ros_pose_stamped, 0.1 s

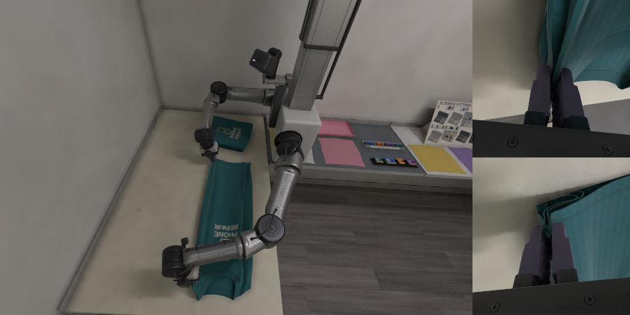R 410 97 52, -29 0 -96, -96 0 29, 7. L 408 708 53, -29 0 -96, -96 -1 29, 7. Base. Camera 297 921 935, -1 -69 -72, -100 -5 7
right_pose: {position: {x: 0.4103, y: 0.0966, z: 0.0523}, orientation: {x: 0.701, y: -0.698, z: -0.103, w: 0.103}}
right_gripper: {position: 0.0069}
left_pose: {position: {x: 0.4080, y: 0.7080, z: 0.0527}, orientation: {x: 0.703, y: -0.696, z: -0.105, w: 0.102}}
left_gripper: {position: 0.0073}
base: {forward: 0.0000, left: 0.0000, turn_left: 0.000}

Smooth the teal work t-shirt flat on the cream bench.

right_pose: {position: {x: 0.4164, y: 0.0958, z: 0.0490}, orientation: {x: 0.700, y: -0.698, z: -0.107, w: 0.108}}
right_gripper: {position: 0.0064}
left_pose: {position: {x: 0.4139, y: 0.7080, z: 0.0494}, orientation: {x: 0.702, y: -0.696, z: -0.108, w: 0.106}}
left_gripper: {position: 0.0075}
